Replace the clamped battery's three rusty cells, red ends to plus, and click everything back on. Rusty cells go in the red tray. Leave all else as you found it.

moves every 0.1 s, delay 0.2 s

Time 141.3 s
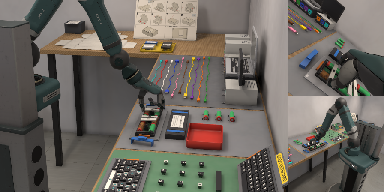C521 R506667647503599510599499485032t515515624i514581625m506544572e432538643

R501497500t506555474m500500497
R502496500m500500497
R503493500
R503491500m500500497
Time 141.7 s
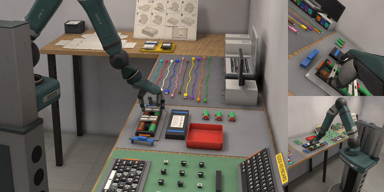C521 R505667647502599510599500485031t515518624i515584625m506544569e432538643

R503489500
R501493500t506551475i508440474m500500497
R501495500t506548477m500500497
hold
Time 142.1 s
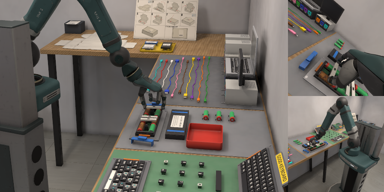C521 R506663647503599510599499485029t515522623i515587624m506544565e429537643

hold
Ri508437474m500501499
hold
R499498498500501500500t505542482i506444481
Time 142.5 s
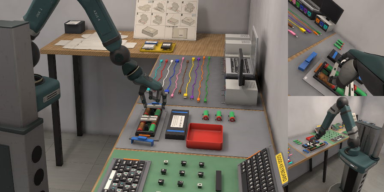C521 R506663647503599510599499485029t515522623i515587624m506544563e429537643

R498494494500502500500t505536487i506450487
R497493485500504500500t503529491i504456491m500501499
R496496474500507500500t502522494i504463495
R495502470500507500500t500520496i505470497
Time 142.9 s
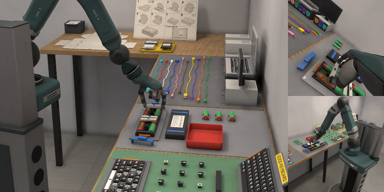C521 R506661645503599510599499483030t516521624i512586623m506545562e428536643

R496509476500506500500t500522496i504475497
R498513486t500522496i503477497m500500501
R500515494t501521496i503480497
R500512497i502481497
